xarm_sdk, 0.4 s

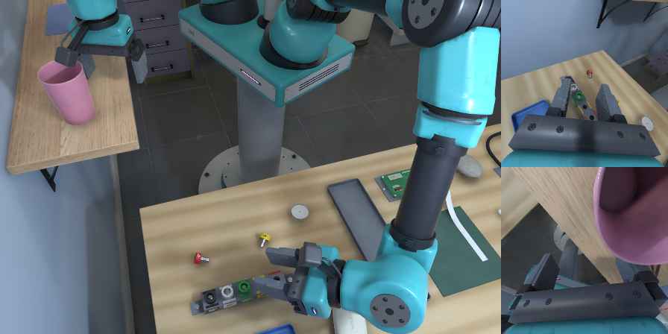R 510 146 272, 0 0 -100, 70 -72 0, 94. L 503 598 136, 47 -82 -34, -87 -50 0, 43. Camera 702 786 717, -41 -50 -76, -77 63 0
right.set_servo_cartesian([509.8, 146.4, 271.6, -180.0, 0.0, 44.1])
right.set_gripper_position(850)
left.set_servo_cartesian([502.6, 597.9, 135.6, 179.7, -70.4, -59.7])
left.set_gripper_position(390)

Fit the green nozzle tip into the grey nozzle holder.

right.set_servo_cartesian([509.9, 146.4, 271.7, -180.0, 0.0, 44.1])
left.set_servo_cartesian([500.4, 603.4, 143.8, 179.6, -70.5, -59.6])
